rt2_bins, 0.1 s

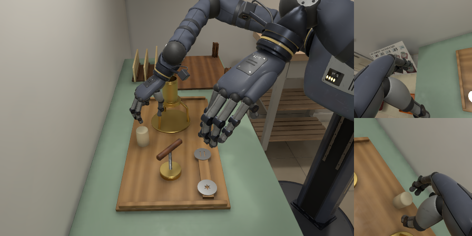R 609 -323 130, -1 0 -100, 100 -7 -1, 54, tips 15 14 124, 24 83 126, 6 82 125, -10 41 66, -21 39 60. L 608 57 341, 0 0 -100, -100 0 0, 96, tips 15 12 123, 21 -106 124, 4 -106 125, -13 -107 122, -28 -104 102. Base. Camera 882 333 622, -41 -71 -58, -86 51 -1

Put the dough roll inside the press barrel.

0 134 126 123 128 128 128 104 128 128 128 128 128 128 128 128 128 128 128 128 128 128 128 128 128 128 128 128 128 0 128 128 128 128 128 128 128 128 128 128 128 128 128 128 128 128 128 128
